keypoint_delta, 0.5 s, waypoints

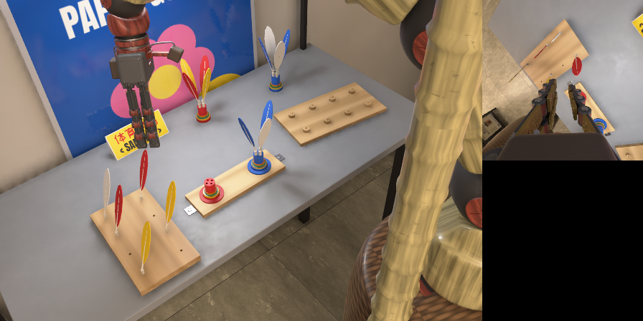R -236 666 771, 1 96 -29, -1 29 96, 22. Base. Camera 873, -5 70 72, 100 7 0

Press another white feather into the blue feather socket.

R454515472425500526479500506 B500500500
